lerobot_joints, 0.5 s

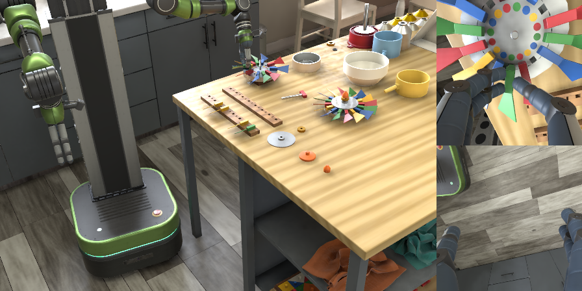R joints -4 55 20 3 -115 5, 659 -171 1046, 0 0 -100, 100 0 0, 126, tips 0 -75 146, 12 74 147, -12 74 147. L joints 96 6 75 37 -91 70, 107 621 889, -2 4 -100, 98 -19 -3, 7, tips 0 13 145, 12 -12 147, -12 -12 147. Torso joints 837. Base. Camera 1911 -129 1810, -78 26 -56, 35 93 -6
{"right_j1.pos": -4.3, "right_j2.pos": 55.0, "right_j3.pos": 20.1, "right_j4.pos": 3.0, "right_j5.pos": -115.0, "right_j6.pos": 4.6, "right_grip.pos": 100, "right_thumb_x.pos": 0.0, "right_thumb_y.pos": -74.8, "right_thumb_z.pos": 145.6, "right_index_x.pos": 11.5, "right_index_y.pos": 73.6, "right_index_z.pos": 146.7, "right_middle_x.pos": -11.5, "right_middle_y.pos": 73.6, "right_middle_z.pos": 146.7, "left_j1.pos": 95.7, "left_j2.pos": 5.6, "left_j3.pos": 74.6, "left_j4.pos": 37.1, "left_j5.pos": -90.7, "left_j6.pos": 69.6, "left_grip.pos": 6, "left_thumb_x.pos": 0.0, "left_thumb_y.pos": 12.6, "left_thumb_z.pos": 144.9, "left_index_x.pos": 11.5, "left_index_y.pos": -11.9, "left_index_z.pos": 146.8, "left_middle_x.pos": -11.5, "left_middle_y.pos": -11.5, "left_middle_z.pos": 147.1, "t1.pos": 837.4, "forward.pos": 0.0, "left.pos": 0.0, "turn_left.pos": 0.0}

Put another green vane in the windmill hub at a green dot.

{"right_j1.pos": -4.3, "right_j2.pos": 54.9, "right_j3.pos": 20.2, "right_j4.pos": 3.0, "right_j5.pos": -115.1, "right_j6.pos": 4.6, "right_grip.pos": 100, "right_thumb_x.pos": 0.0, "right_thumb_y.pos": -74.8, "right_thumb_z.pos": 145.6, "right_index_x.pos": 11.5, "right_index_y.pos": 73.6, "right_index_z.pos": 146.8, "right_middle_x.pos": -11.5, "right_middle_y.pos": 73.6, "right_middle_z.pos": 146.8, "left_j1.pos": 94.8, "left_j2.pos": 5.4, "left_j3.pos": 74.4, "left_j4.pos": 35.7, "left_j5.pos": -89.4, "left_j6.pos": 70.0, "left_grip.pos": 0, "left_thumb_x.pos": 0.0, "left_thumb_y.pos": 3.8, "left_thumb_z.pos": 141.2, "left_index_x.pos": 11.5, "left_index_y.pos": -2.9, "left_index_z.pos": 142.8, "left_middle_x.pos": -11.5, "left_middle_y.pos": -2.5, "left_middle_z.pos": 143.1, "t1.pos": 837.4, "forward.pos": 0.0, "left.pos": 0.1, "turn_left.pos": 0.0}
